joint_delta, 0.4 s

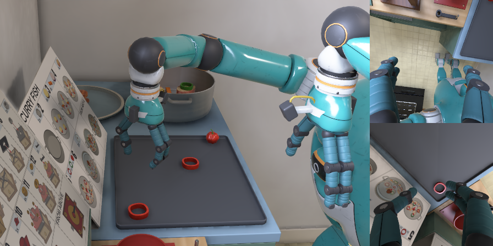R joints 125 40 -70 65 96 -104 -82, 599 -66 127, -1 -3 -100, -71 70 -2, 57, tips 0 -38 145, 12 37 147, -12 37 147. L joints 155 89 -86 113 -51 108 -28, 376 244 264, 0 0 -100, 0 -100 0, 126, tips 0 75 145, 12 -74 147, -12 -74 147. Torso joints 371. Base. Camera 776 783 651, -27 -85 -45, -96 26 8

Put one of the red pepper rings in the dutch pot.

R489402471406474552481501t500500500i500500500m500500500 L501500501499501501501500 T499 B500500500
